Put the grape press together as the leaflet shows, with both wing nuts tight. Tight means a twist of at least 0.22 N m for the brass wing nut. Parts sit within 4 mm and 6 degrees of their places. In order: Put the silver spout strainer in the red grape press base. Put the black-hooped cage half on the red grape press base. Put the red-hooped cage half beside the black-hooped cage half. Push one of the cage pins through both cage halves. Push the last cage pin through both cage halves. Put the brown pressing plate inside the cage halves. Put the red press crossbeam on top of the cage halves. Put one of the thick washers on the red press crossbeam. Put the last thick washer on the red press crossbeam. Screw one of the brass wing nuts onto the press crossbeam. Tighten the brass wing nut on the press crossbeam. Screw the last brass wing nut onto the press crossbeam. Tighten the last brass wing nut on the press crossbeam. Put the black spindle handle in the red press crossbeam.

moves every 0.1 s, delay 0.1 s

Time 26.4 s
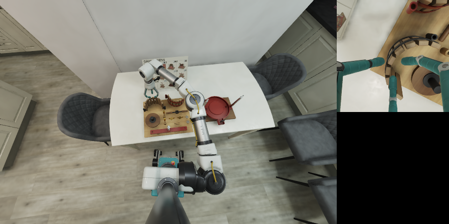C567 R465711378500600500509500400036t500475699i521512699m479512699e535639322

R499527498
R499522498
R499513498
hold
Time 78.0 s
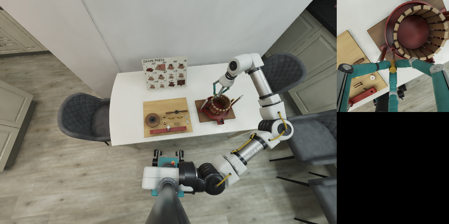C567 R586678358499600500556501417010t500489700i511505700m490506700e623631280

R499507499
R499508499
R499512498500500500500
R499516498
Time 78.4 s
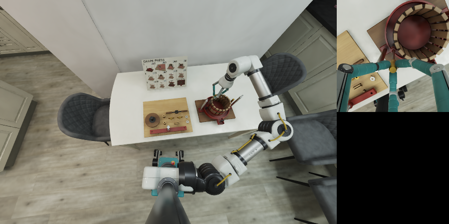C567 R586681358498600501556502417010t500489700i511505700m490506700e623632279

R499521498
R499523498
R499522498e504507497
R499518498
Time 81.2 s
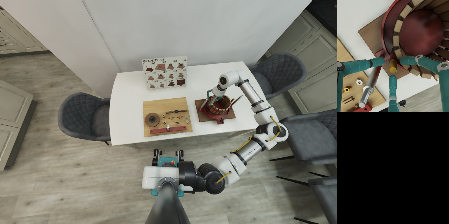C567 R586707358498600500556501417039t500474699i523512699m478513699e626641278

Ri501501500
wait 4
R499492499
R499484499
R498470499
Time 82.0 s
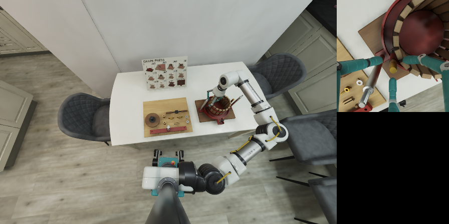C567 R586706358498600500556501417044t500471699i525514699m475514699e626641278

R495457498500501500500
R487446496500503500500e493480506
R476442494500505500500
R460450491500507499500
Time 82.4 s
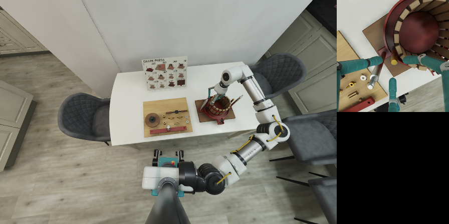C567 R585695358498600501555502417044t500471699i525514699m475514699e625637278

R445464488500508499500
R435483486499508499500e482488520
R431498485499508500500e481492521
R430510485499508500500e480494522
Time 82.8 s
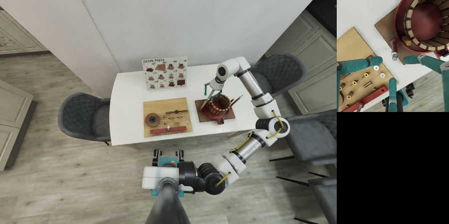C567 R570683355499600501549501413044t500471699i525514699m475514699e620631284

R430517485500508500500e478498524
R430520485500508500500
R429522484500508500500
R430522484500508500500
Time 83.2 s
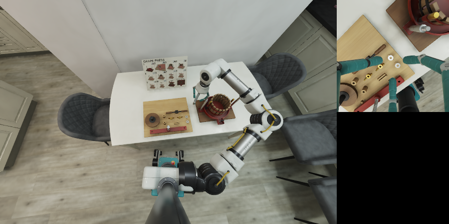C567 R548687351499600501541501409044t500471699i525514699m475514699e613629291

R430522485500508501500
R430522484500508501500
R430522484500508501500e460501529
R430522484500508500500
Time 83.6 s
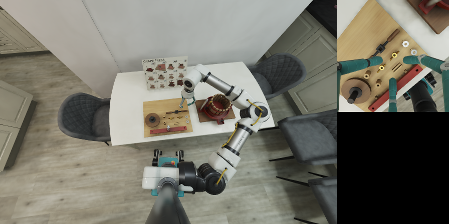C567 R527694347500600500532501405044t500471699i525514699m475514699e603630302

R430522485500508500500
R430522485500508500500
R430522485500508500500
R431522484500508500500
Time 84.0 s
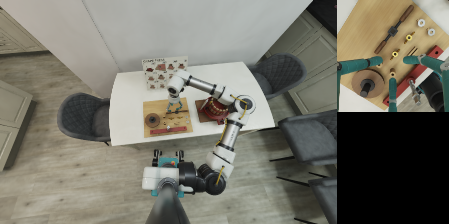C567 R505701342500600500524500403044t500471699i525514699m475514699e587629311

R430523484500508501500
R431523485500508501500
R432525485500507501500
R437526486501507500500
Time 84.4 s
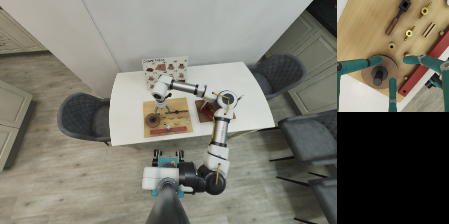C567 R483708338500600500515500401044t500471699i525514699m475514699e569631318

R444527487501506500500e449512508
R458525490e462511505
R473520493e476511503
R486513496500501501500e490506501
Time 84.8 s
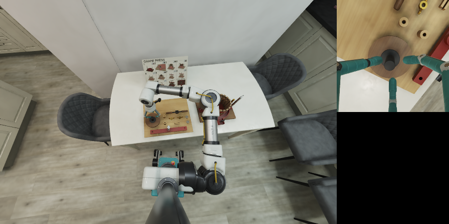C567 R465717335501600500508500400044t500471699i525514699m475514699e552635322

Re496505501
hold
hold
hold
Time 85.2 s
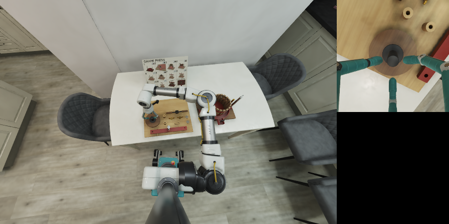C567 R462721334500600500508500400044t500471699i525514699m475514699e550637323

hold
R499504499
R499511499
R499521499
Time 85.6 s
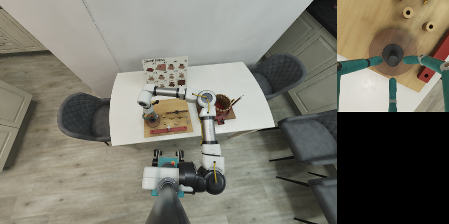C567 R462721334500600500508500400044t500471699i525514699m475514699e550637322

R499527499
R499526499
R499522499
R499513499
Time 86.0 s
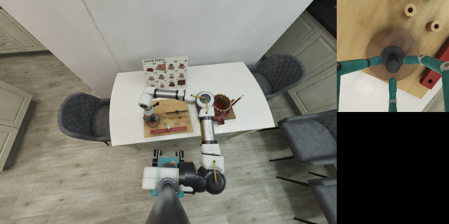C567 R462729334500600500508500400044t500471699i525514699m475514699e549641323

hold
R499502499
hold
hold
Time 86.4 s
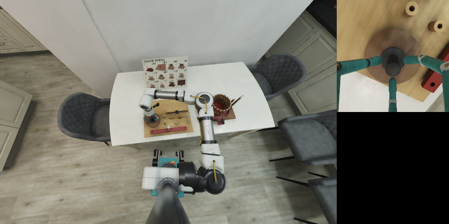C567 R462732334500600500508500400044t500471699i525514699m475514699e549643323

hold
Rt500502500i498499500m502499500
Rt500508500i493496500m507497500
Rt500511500i490494500m510495500
Rt500501500i498499500m501500500
Rt500508498i488493497m511493497
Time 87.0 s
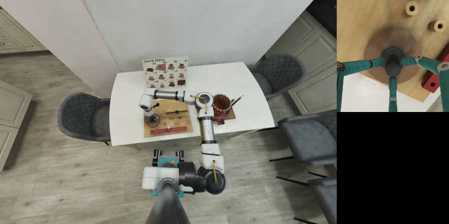C567 R462732334500600500508500400030t500479699i519511699m481511699e549643323

Rt500520493i475486489m524486490
Rt500531488i463479481m537479482
Rt500526490i466481483m532482485
Rt500520493i472484488m525485489
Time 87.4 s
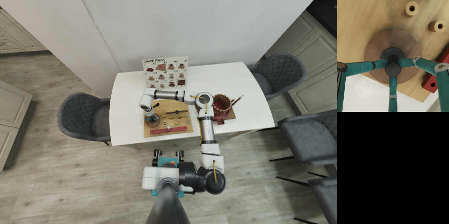C567 R462732334500600500508500400021t500483698i515509699m486509698e549643323

hold
R499497499
R499492499m526485489
R499485499
R499479499t500521492i470483486m528484487
R499477499t500525491i467480484m532482485
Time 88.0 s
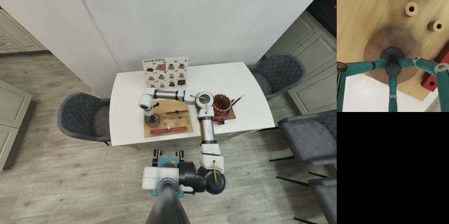C567 R462730334500600500508500400022t500483698i515509699m485509698e549642323

R499481499t500528489i463478481m536480482
R499487499t500529488i461477479m537479480
hold
hold
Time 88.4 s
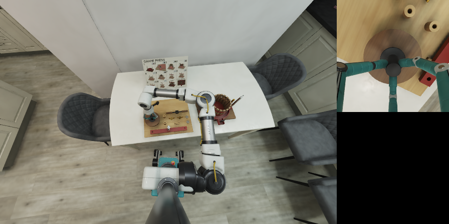C567 R462725334500600500508500400021t500483698i515509699m486509698e549639323

hold
hold
R500491499
R502482500
R509467501
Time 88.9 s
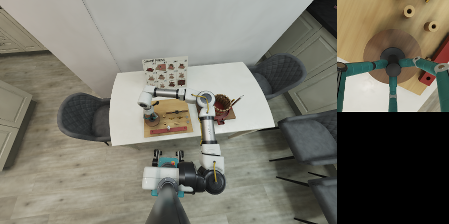C567 R462724334500600500508500400021t500484697i515509699m486509698e550639322

R517454502
R529445504t500528489m538480480
R541443506
R551446509
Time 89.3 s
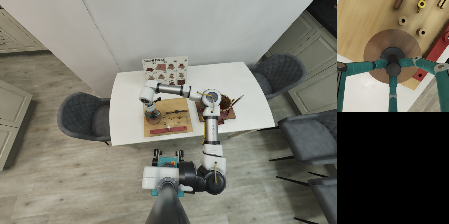C567 R468711335500600500508500400021t500484697i515509699m486509698e555633321

R557450510
R561454511
R563457510
R565461511e554486477
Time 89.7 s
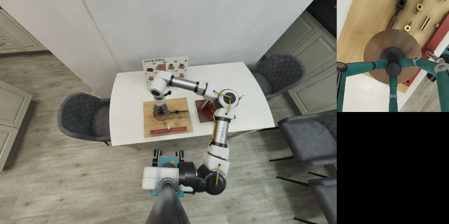C567 R486695338499600500507500400021t500484697i515509699m486509698e571626316

R567464511
R568466512
R569468512
R569470512
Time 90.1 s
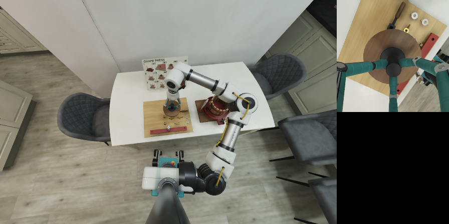C567 R508685342499600500508500400021t500484697i515509699m486509698e588622308

R569471512
R570472511
R570473512
R571474512e533500472
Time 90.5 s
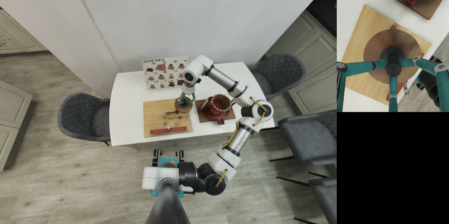C567 R530676346499600500508500400021t500484697i515509699m486509698e602622299

R571475512e531501472
R572477512e528499472
R572479512499500499500e525493470
R572481512e521493473
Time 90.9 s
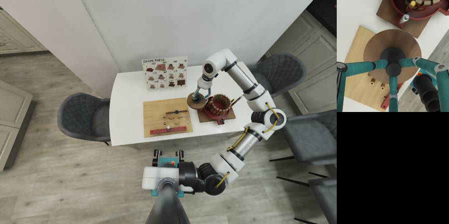C567 R553669350499600500508500400021t500484697i515509699m486509698e612623290

R573483512e519497476
R573488512e518503479
R574493513e516506482
R573502513e514508485
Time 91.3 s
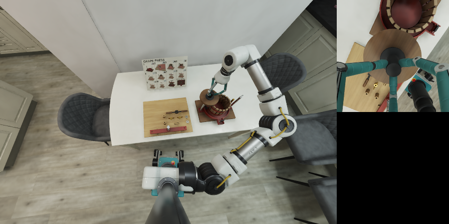C567 R574666354499600499508499400021t500484697i515509699m486509698e618621282

R571510512
R565524511
R557536509
R544548507t500527490i460477478m539481480
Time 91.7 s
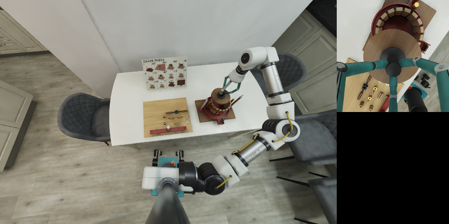C567 R599670358499600499508499400021t500484697i515509699m486509698e622624277

R530552504
R516545502
R507532500
R502517499
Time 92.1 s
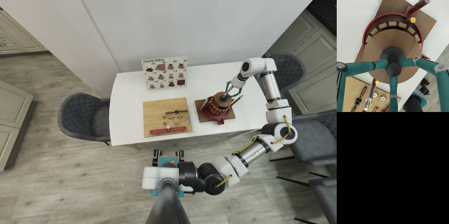C567 R609687360500600498508498400021t500484698i516509699m486509698e625632275

hold
hold
hold
hold
